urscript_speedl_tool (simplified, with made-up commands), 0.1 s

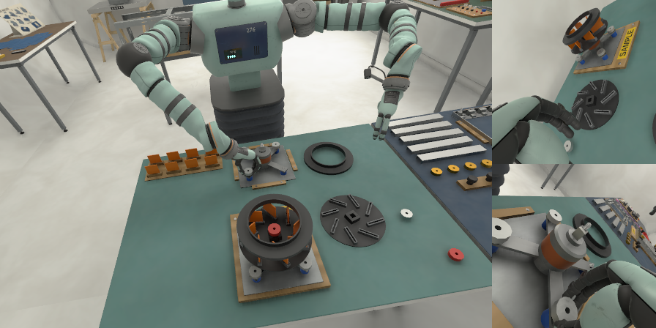R -54 599 622, -1 100 0, 98 1 22, 21, tips 13 22 104, 21 57 105, 5 56 105. L 341 471 618, 0 100 0, 39 0 92, 48, tips 12 -9 104, 20 -69 105, 5 -69 106. Base. Camera 644, -7 67 74, 99 10 0

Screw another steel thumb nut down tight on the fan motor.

right: speedl(in_tool([0.003, 0.005, 0.000, 0.03, 0.06, 2.05]), a=5)
right: rq_move(234)
right: set_thumb([0.000, 0.000, 0.000])
right: set_index([0.000, 0.000, 0.000])
right: set_middle([0.000, 0.000, 0.000])
left: speedl(in_tool([0.002, -0.003, 0.000, 0.00, 0.00, 0.00]), a=5)
left: rq_move(104)
left: set_thumb([0.000, 0.000, 0.000])
left: set_index([0.000, 0.000, 0.000])
left: set_middle([0.000, 0.000, 0.000])
set_base([0.000, 0.000, 0.00])
